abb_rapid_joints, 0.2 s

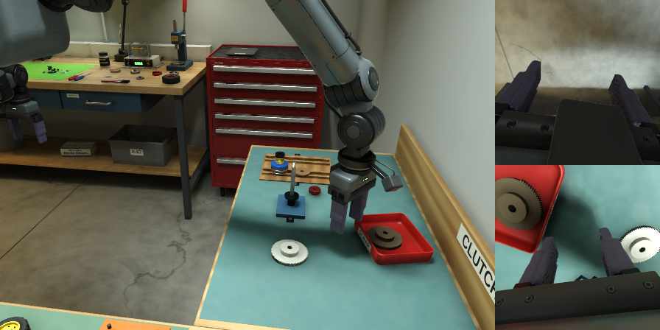R joints 46 108 -111 78 -29 23 11, 54 -770 70, 0 0 -100, -86 51 0, 57. L joints -28 -3 8 128 3 -100 -11, 267 287 33, 0 0 -100, 0 -100 0, 94. Torso joints 619. Base. Camera -609 -759 522, 85 27 -46, 30 -95 0
T_ROB_R: MoveAbsJ [46.4,108.0,-110.8,78.0,-28.9,22.8,11.4], vmax, fine, tool0;
T_ROB_R: g_MoveTo 56.8;
T_ROB_L: MoveAbsJ [-27.5,-3.4,7.6,128.1,3.1,-100.4,-11.4], vmax, fine, tool0;
T_ROB_L: g_MoveTo 94.0;
Set_torso [619.1];
Set_base [0.0,0.0,0.0];

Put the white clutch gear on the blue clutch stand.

T_ROB_R: MoveAbsJ [46.5,112.3,-114.1,87.4,-25.0,17.7,12.9], vmax, fine, tool0;
Set_base [-0.2,-0.1,0.0];
